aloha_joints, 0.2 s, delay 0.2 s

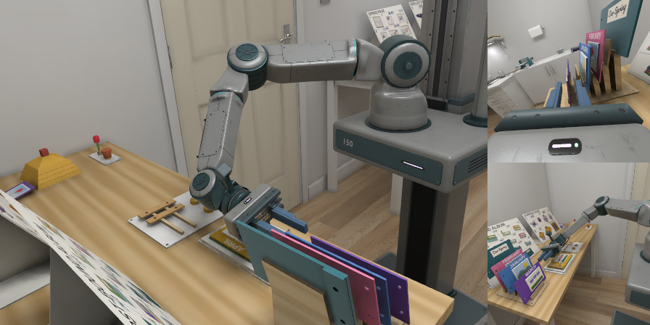R joints -141 -84 -125 88 27 60 66, 570 184 108, -18 98 -5, 96 16 -24, 26. Torso joints 543. Base. Camera 939 645 515, -47 -78 -41, -83 55 -9
[-2.462, -1.464, -2.174, 1.539, 0.468, 1.052, 1.151, 0.24, 0.543, 0.000, 0.000, 0.000]

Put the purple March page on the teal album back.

[-2.466, -1.468, -2.170, 1.540, 0.467, 1.046, 1.149, 0.14, 0.542, 0.000, 0.000, 0.000]
